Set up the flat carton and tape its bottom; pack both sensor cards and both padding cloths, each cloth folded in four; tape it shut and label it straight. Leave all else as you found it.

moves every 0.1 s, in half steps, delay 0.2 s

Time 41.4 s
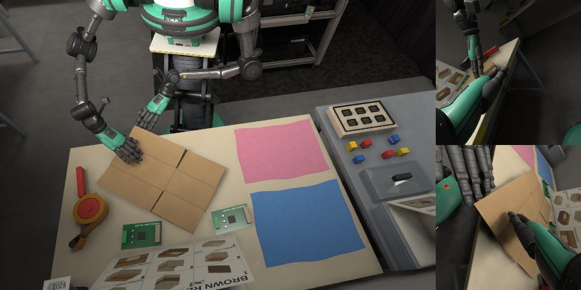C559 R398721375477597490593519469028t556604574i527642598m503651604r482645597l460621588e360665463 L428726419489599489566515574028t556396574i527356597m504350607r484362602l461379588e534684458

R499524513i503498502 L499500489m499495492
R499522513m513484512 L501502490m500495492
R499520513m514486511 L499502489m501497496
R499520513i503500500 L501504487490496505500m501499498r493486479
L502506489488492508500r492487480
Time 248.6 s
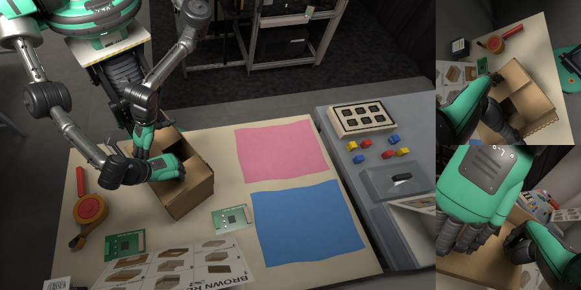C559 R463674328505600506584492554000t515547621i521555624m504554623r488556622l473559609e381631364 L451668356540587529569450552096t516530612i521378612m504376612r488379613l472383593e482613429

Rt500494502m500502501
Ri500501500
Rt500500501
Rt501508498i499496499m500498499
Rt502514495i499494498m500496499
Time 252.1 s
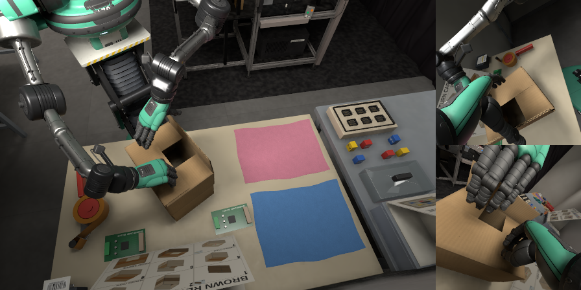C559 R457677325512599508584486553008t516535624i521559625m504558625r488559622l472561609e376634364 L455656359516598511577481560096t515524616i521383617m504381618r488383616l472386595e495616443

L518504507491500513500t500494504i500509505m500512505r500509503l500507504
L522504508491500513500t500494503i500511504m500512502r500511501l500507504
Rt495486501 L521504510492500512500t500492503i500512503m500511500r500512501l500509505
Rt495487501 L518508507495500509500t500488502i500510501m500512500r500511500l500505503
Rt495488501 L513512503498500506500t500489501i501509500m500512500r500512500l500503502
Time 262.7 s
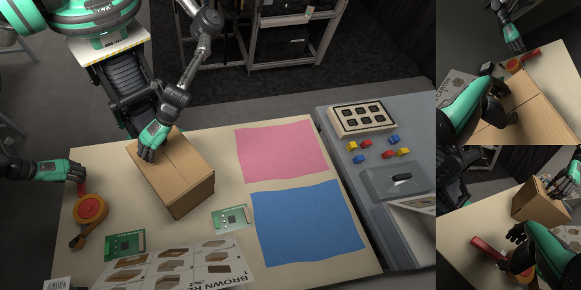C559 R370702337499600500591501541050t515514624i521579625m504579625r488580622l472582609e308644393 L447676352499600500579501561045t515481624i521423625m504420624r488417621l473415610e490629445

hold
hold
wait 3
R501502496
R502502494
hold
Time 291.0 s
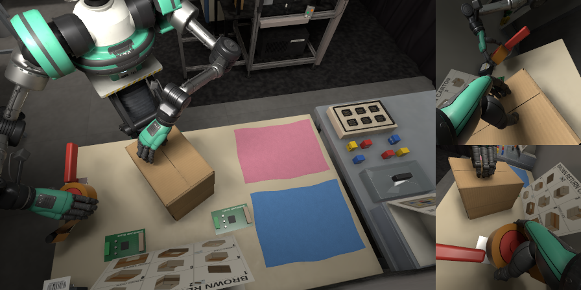C559 R389685312493594533597515479096t514493623i521613619m504613623r487609621l472606601e325666362 L447676352499600500579501561047t516483624i521422625m504419625r488417621l473415610e506651436

R525464487529514485500e516486479 L504518501
R526464488529514485500
R527464487529514485500t500530502r502493502
R527466487527512487500
R530468487527512487500
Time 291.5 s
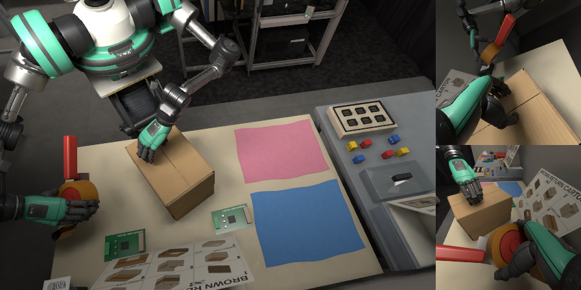C559 R396675310510582556595509470096t514493623i521613619m504613623r487609621l472606601e330662356 L447676352499600500579501561047t516483624i521422625m504419625r488417621l473415610e506651436

R533468486525512487500
R537466482525512487500i497485504r502495501
R540464479523512488500
R544464474523512488500
R549462471523510488500t501531501r502493502
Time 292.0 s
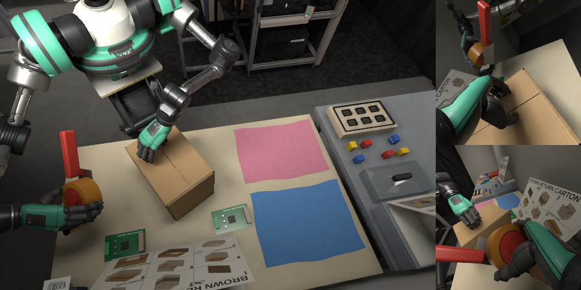C559 R404666307526565571592506462096t514492623i521612619m504613623r487609621l472606601e338662352 L447676352499600500579501561047t516483624i521422625m504419625r488417621l473415610e506651436

R553462467523510488500
R556462466520512489500
R559464466520512489500
R560466467523512488500
R561468466523510488500t501530501i497484504
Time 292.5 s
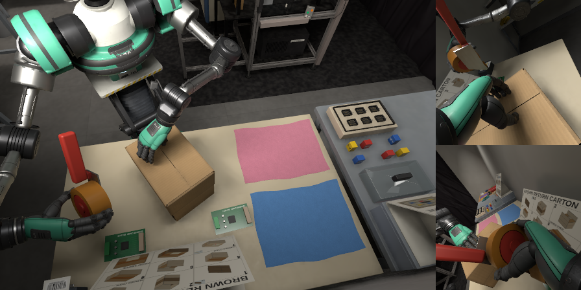C559 R418655300539546580589505454096t514493623i521612619m504613623r487609621l472606601e350659346 L447676352499600500579501561047t516483624i521422625m504419625r488417621l473415610e506651436

R563470467523512488500
R565472471522512490500
R565476474522512490500
R564478479522510487500
R564484484522512487500
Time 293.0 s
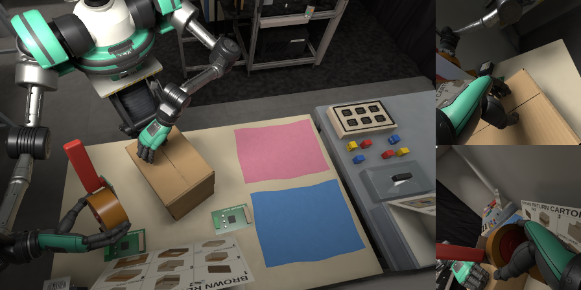C559 R434646292550525583584507447096t515493623i521613619m504613623r487609621l472606601e364653342 L447676352499600500579501561047t516483624i521422625m504419625r488417621l473415610e506651436

R563488491523512488500
R562494496522512490500
R561498503515508492500
R562502511508504497500
R562502520504502498500
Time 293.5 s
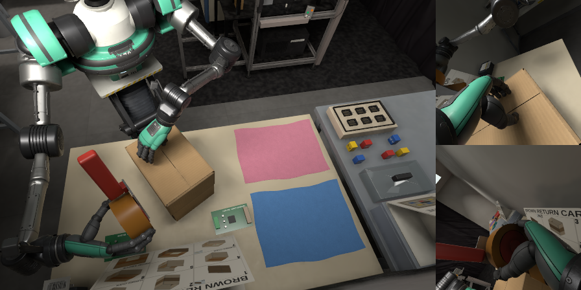C559 R451642288559502580580509441096t515493623i521613619m504613623r487609621l472606601e374651342 L447676352499600500579501561047t516483624i521422625m504419625r488417621l473415610e506651436

R566504525
R564508530
R565510532
R562510533
R559512533
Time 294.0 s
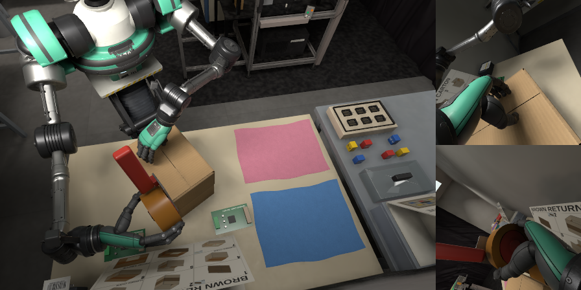C559 R467642293561498579579510439096t515493623i521613619m504613623r487609621l472606601e382654345 L447676352499600500579501561047t516483624i521422625m504419625r488417621l473415610e506651436

R553518530
R547528528
R540532524m501477503
R531536522
R522532517
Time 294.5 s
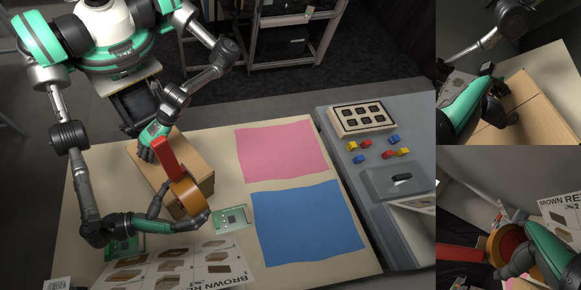C559 R482647302561498579579510440096t515493623i521613619m504613623r487609621l472606601e389658349 L447676352499600500579501561047t516483624i521422625m504419625r488417621l473415610e506651436

R516524512
R509512505
hold
hold
R500498497t499530501m502477502r502492502
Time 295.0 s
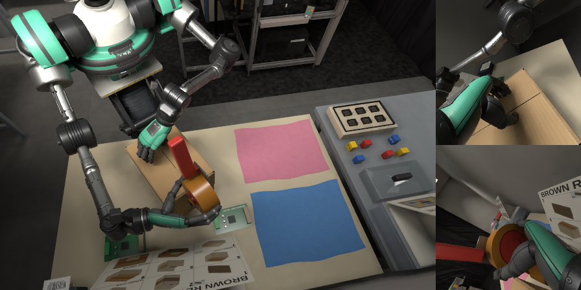C559 R487654306561498579579510439096t515493623i520613619m503613623r487609621l472606601e391660352 L447676352499600500579501561048t516483624i521422625m504419625r488417621l473415610e506651436

hold
R503504500
R503512503
R503520505
R501524508
R498524509e489512504
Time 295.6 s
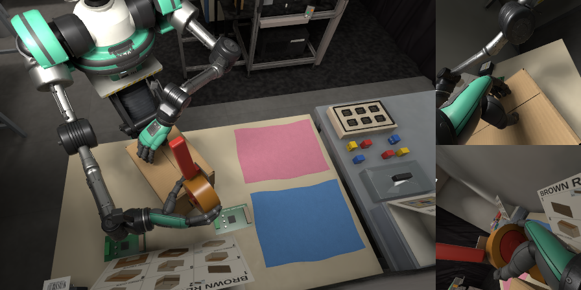C559 R487656306561498579579510439096t515493623i520613619m503613623r486609621l472606601e391661352 L447676352499600500579501561048t516483624i521422625m504419625r488417621l473415610e506651436

R496520507e489510501
R496514505e493508502
R497510503e496510505
R499502502
hold
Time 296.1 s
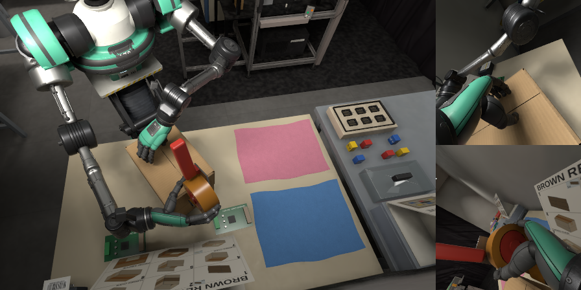C559 R487661309561498579579510439096t515493623i520613619m503613623r486609621l472606601e389664353 L447676352499600500579501561048t516483624i521422625m504419625r488417621l473415610e506651436

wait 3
R500500500
Rt498530501i499484505m503477503
hold
R498500499
R497500500
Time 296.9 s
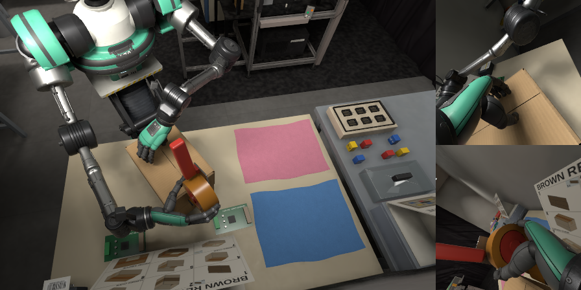C559 R486661309561498579579510439096t514493623i520613619m503613623r486609621l472606601e389665354 L447676352499600500579501561048t516483624i521422625m504419625r488417621l473415610e506651436

R499498502
R499498502
hold
R500500500
R500498500
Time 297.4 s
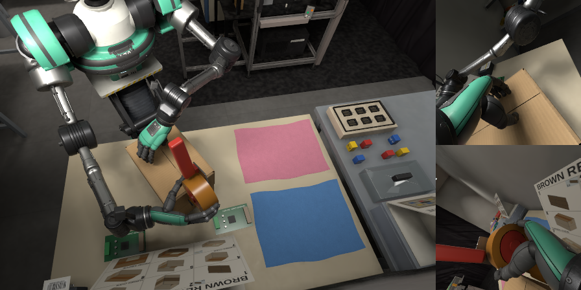C559 R486661309561498579579510439096t513493623i521613619m504613623r487609621l472606601e388666354 L447676352499600500579501561048t516483624i521422625m504419625r488417621l473415610e506651436

Rt501530501i498484504
hold
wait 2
R500500500
R499500502
hold
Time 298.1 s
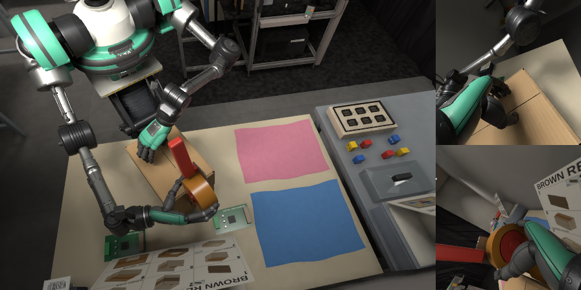C559 R486661310561498579579510439096t514493623i521613619m504613623r487609621l472606601e388666354 L447676352499600500579501561048t516483624i521422625m504419625r488417621l473415610e506651436

R499500502
hold
R497500500
R497498500
hold
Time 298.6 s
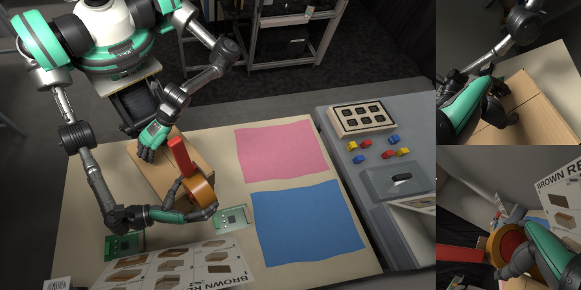C559 R485661310561498579579510439096t514493623i521613619m504613623r487609621l472606601e387667355 L447676352499600500579501561048t516483624i521422625m504419625r488417621l473415610e506651436

R500498500t502530501i497485504m501477502r502491502
hold
R499500502
hold
R500500500r503490503
hold
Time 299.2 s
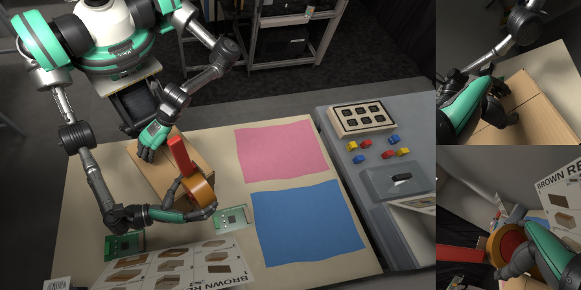C559 R485661311561498579579509439096t514493623i521613619m503613623r486609621l472606601e387668355 L447676352499600500579501561048t517483624i521422625m504419625r488417621l473415610e506651436

R500498500
Rr502492502
hold
R500500500
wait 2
R499500502
R496500505
R496498505
R496498505t504530501i496484504m501476503r502490503
R496494505
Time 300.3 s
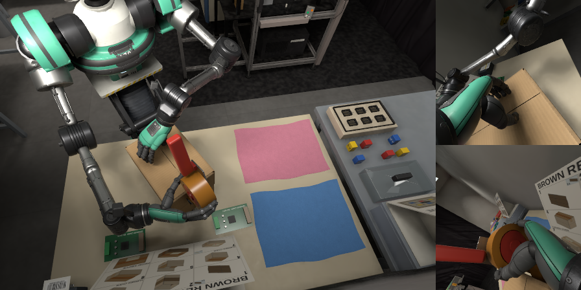C559 R484661311561498579579508439096t513494623i521613619m503614623r487610621l472606601e386669356 L447676352499600500579501561048t517483624i521422625m504419625r488417621l473415610e506651436

R497492503502498501500
R499488502
R499488502t507530501i496484505m501475503
R499488502
R499490502
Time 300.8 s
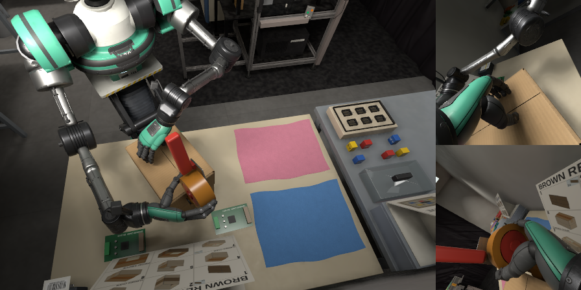C559 R484660312561498579579508439096t512494623i521613618m503614623r486611621l472606601e385669356 L447676352499600500579501561048t517483624i521422625m505419625r488417621l473415610e506651436

R499488502
R500488500
R502488501t507530501r502490502l499501499
R500488503
R499490502
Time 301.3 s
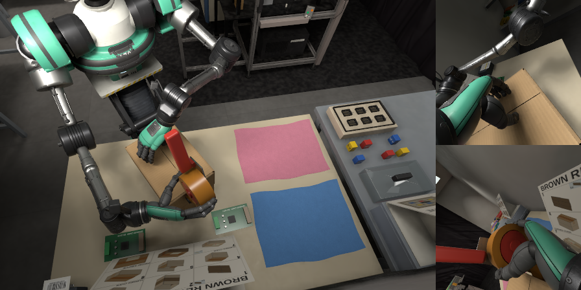C559 R484657312561498579579507439096t513494623i521613619m503614623r486610621l472606601e385669355 L447676352499600500579501561048t517483624i521422625m505419625r488417621l473415610e506651436

R499492502t507530501r502487503l498502499
R500492500
hold
R499496502t507530501l501500500
hold
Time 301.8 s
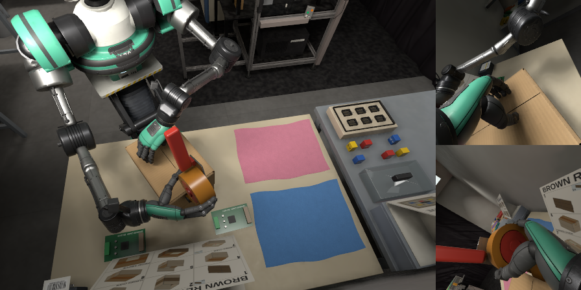C559 R484655312561499579579507439096t513494623i521613619m503614623r486610620l470607601e385668355 L447676352499600500579501561048t517483624i521422625m505419625r488417621l473415610e506651436

hold
R502496501505500504500
R503494500
R503490500506500505500
R503488500
R502486501506500505500
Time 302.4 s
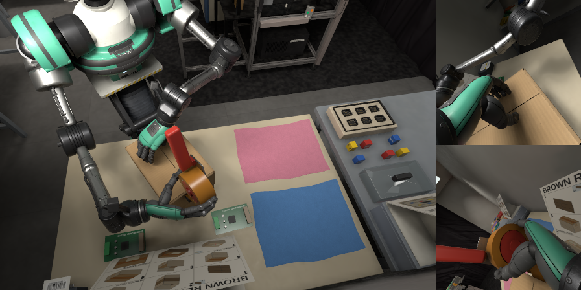C559 R484655312561499579579507439096t514494623i521613619m503614623r486610620l471607601e385668355 L447676352499600500579501561048t517483624i521422625m505419625r488417621l473415610e506651436

R502486501
R499486502
R499486502i495484504
R499486504
R499486504
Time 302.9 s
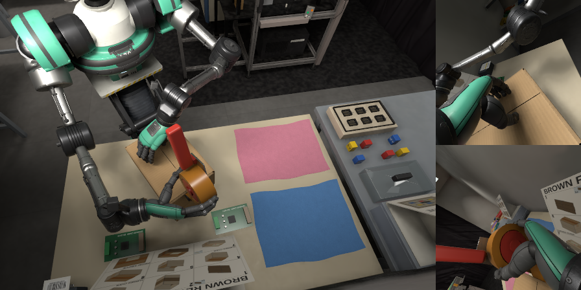C559 R485652312561499579579509439096t513494623i521613619m503614623r486610620l471607601e386667354 L447676352499600500579501561048t517483624i521422625m505419625r488417621l473415610e506651436

R496488507
R495490509
R495494509
R493496508r502490503
R493500508503500503500
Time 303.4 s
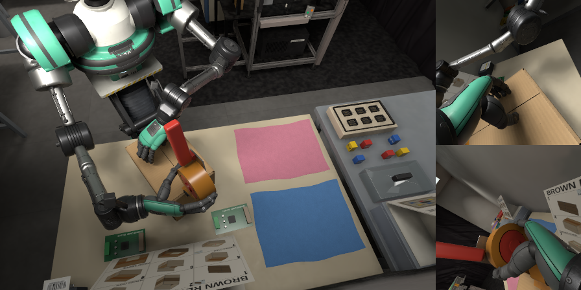C559 R484649313561498579579509439096t517494624i520613619m503613623r486609621l471607601e385668354 L447676352499600500579501561048t517483624i521422625m505419625r488417621l473415610e506651436

R493496508t498530501m503478502r504495502
R493496508t496530501i498484504r504496501
R493496508
R493498508498498499500t495531501i499484505m504477503r504495501
R493498508
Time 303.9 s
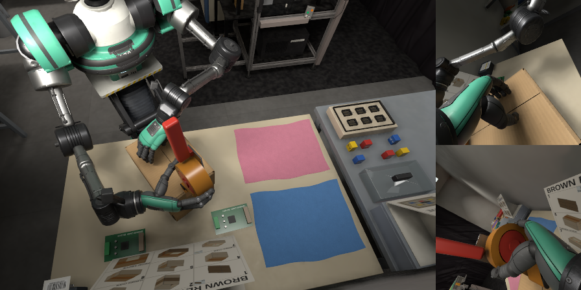C559 R482648315561498579579511439096t520493624i518613618m502613623r486608621l471607601e382670355 L447676352499600500579501561048t517483624i521422625m504419625r488417621l473415610e506651436

R493500508t495531501r504494501
R493500508498500499500
R495500506
R496500505r503492502
R497502503
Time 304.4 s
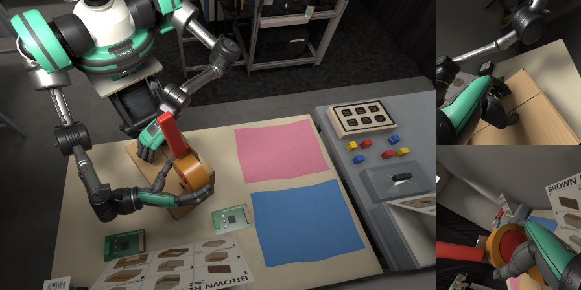C559 R481648318561499579579509440096t516493624i520613619m503613623r487609621l471607601e381672356 L447676352499600500579501561048t517483624i521422625m504419625r488417621l473415610e506651436

R499502502
hold
R500502500
Rt496531501
hold
hold
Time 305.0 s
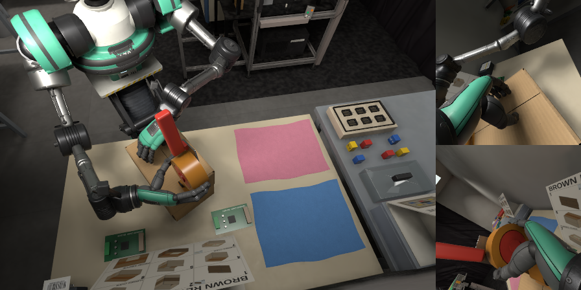C559 R480647319561499579579509440096t516493623i520613619m504613623r487609621l471607601e380673357 L447676352499600500579501561048t516483624i521422625m504419625r488417621l473415610e506651436

R499502502
R496502505
R491502508
R489502509
R488502511
R490502512
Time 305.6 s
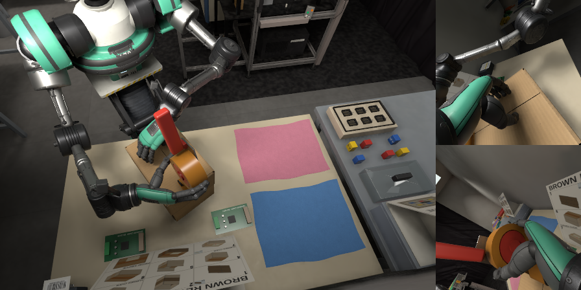C559 R479647320561499579579509440096t516493623i520613619m504613623r487609621l471607601e378674358 L447676352499600500579501561048t516483624i521422625m504419625r488417621l473415610e506651436

R490504512
R490504512
R488504511
R488504511
R489504509t495531500i498484504m502477502
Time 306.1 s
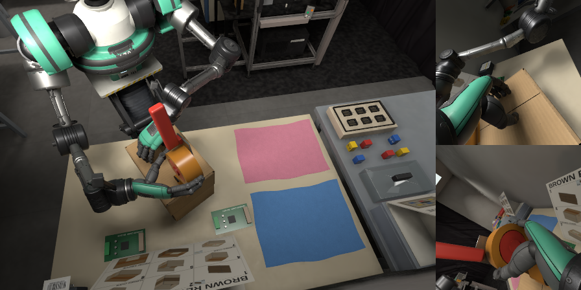C559 R475647324561499579579509440096t516493623i521613619m504613623r487609621l471607601e375677360 L447676352499600500579501561048t516483624i521422625m504419625r488417621l473415610e506651436

R491504508
R493504505
R497504503
R499504502
hold
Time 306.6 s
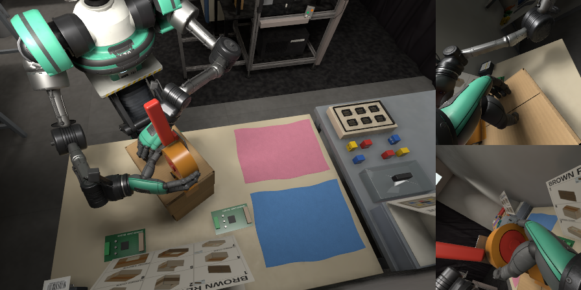C559 R473648327561499579579509440096t516494624i521613619m504613623r487609621l471607601e372679361 L447676352499600500579501561048t516483624i521422625m504419625r488417621l473415610e506651436

hold
hold
L504498501
L506492505t499502500i500500501m500502500r500503500l500501500
L508482509t499496500i500503500m500501500r500504500l500504500
Rt493531501i498484505 L509474514t500489499i500507500m500502500r500507500l500507500
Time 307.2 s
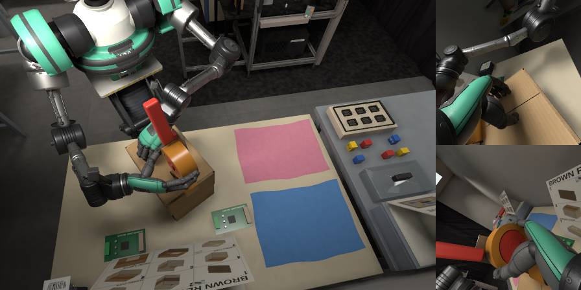C559 R472648327561499579579509440096t516494624i521613619m504613623r487609621l471607601e371679362 L447676352499600500579500561051t516485624i521420625m504418625r488417621l473415610e506651436

L515474519496498505500t500499500i500502500m500502500r500502500l500500499
L523484525493498508500t500497500i500504500m500505500r500505500l500503500
L532494530492498509500i500503500r500505500l500504500
L539496531492500509500t500497500i500505500m500504500
Rt493531500r502494502 L543496530492498509500t500496500i500505500m500504500r500505500l500504500
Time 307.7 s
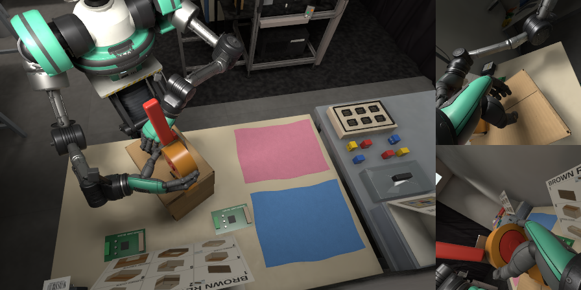C559 R472648327561499580579509440096t516493623i522613619m504613623r488609621l471607601e371679362 L451671356497600498578504562043t515481624i521425626m504422625r488423621l473419609e510651440

L544498525492498509500i500505500m500507500r500505500l500506500
L544500517492500512500t500496500i500506500m500504500r500505500l500504500
L543502506491500513500t500494500i500505500m500506500r500505500l500506500
L545506494490500512500t500496500i500506500r500505500l500505500
L544508486490500512500t500496500i500506500m500506500r500505500
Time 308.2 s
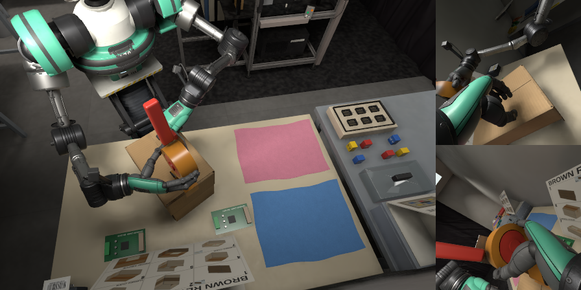C559 R472648327561499579579509440096t516493623i522613619m504613623r488609621l471607601e371679362 L461670363488599490577515562030t515476624i521433626m504430625r488432621l473428609e515654454

L540512479492500512500t499496500r500505500l500505500
L531514477496500507500t499496500m500504500l500505500
L523520477497500503500t500496500m500504500
L517520478t500496499i500502499m500501500
L512518484t501490497i500506498m500502499
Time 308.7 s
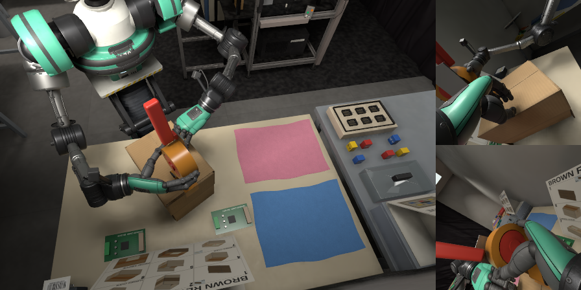C559 R472648327561499579579510440096t516493624i522613619m504613623r488609621l471607601e371679362 L471672359478596483575528560016t515469624i521440626m504437625r488439622l473436610e514657458

L508514488t500499500i500501500m499500500
L504508493t500495499i500502500m500502500
Rt492531500m502477502 Lt501491497i499504498m500503499
Lt498505502i500497501m500501501
Lt499508503m500500501
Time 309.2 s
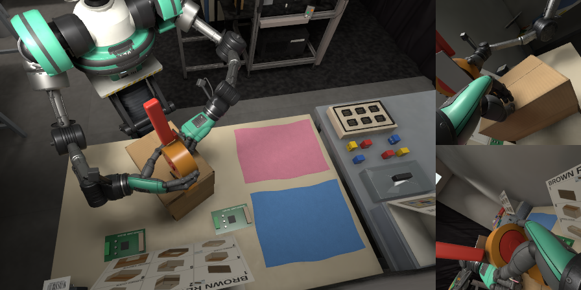C559 R472648327561499580579510440096t516493624i522613619m504613623r488609621l471607601e371679362 L474676355477596482574529560005t517461623i521443625m504439625r488439621l473437609e513658455

hold
Lt498509502i500499500
Lt498509502
L502506501t498510502
L502508501t498510502
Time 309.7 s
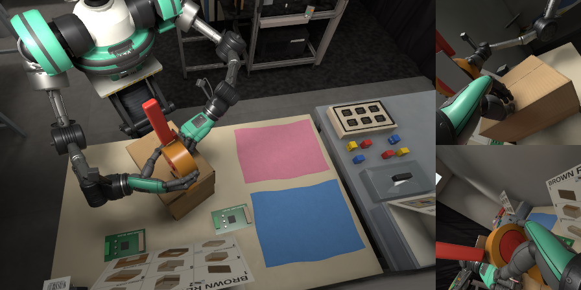C559 R472648327561499580579509440096t516493624i522613619m505613623r488609621l471607601e371679362 L474676355478596482574529560006t516461623i521441626m504441626r488439621l473437609e513658455

L502512501t498511502
hold
L501514498t498512503
L501514498
Lt498513503
Lt498514503
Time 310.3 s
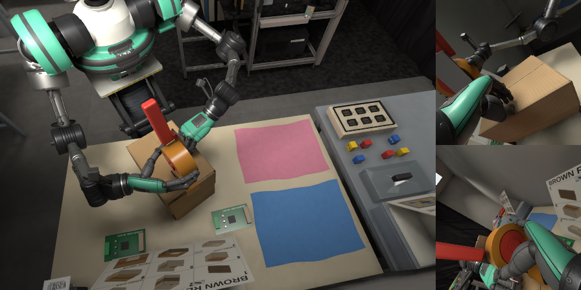C559 R472648327561499579579509440096t515493623i522613619m505613623r488609621l471607601e371679362 L474676355478596482574529560007t515463623i521441625m504441626r488439621l473437609e513658455

hold
L503516500t498515503
hold
Lt498515502
Lt498516502
R501504498498500499500
R497502503
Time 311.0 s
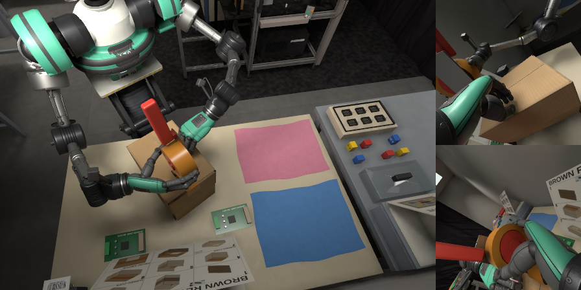C559 R472648327561498579579509440096t515493623i522613619m505613623r488609621l471607601e371680362 L474675355478596482574529560009t515464624i521441625m504441626r488439621l473437609e513658455

R493502508497500497500
R488502514495500496500t495531501 L500516500
R484502518495500496500
R483502522495500496500 Lt497513503
R483502522494500495500 L501514498t498512503
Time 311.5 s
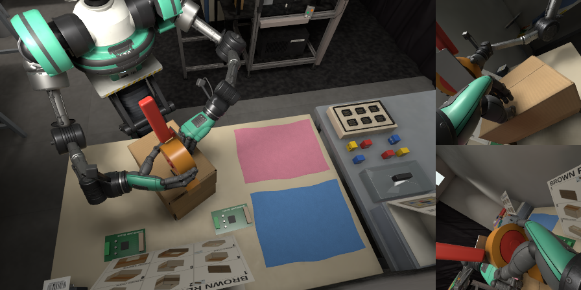C559 R471647329561499579579507439096t515493623i522613619m505613623r488609621l471607601e370681363 L474675355478596482574529560012t515467624i521441625m504441626r488439621l473437609e513658455

R483502522494500495500
R483502522495500496500 Lt498511502
R484504521495500496500 Lt498510501
R484504521495500496500 Lt497509501
R483504520495500496500
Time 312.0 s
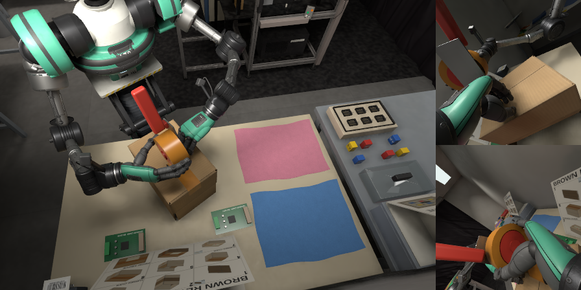C559 R466647336561500579579501439096t514493623i522613619m505613623r488609621l471607601e365685368 L474675355478596482574529560013t515469626i521441625m504441626r488439621l473437609e513658455

R482504521495500496500t497531501m500477503 L501514498t497508501
R482504521495498496500
R483504522495498496500 L501516498t497507501
R484504521495500496500
R484504521495500496500 L501514498
